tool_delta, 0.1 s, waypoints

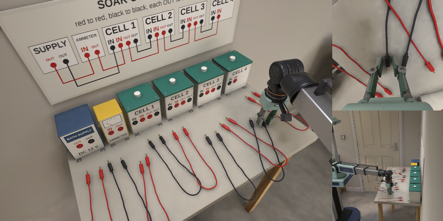R 342 607 515, 0 100 0, -100 0 -7, 24. Base. Camera 629, -4 72 70, 100 6 0

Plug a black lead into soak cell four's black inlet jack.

R500500502500500501476 B500500500
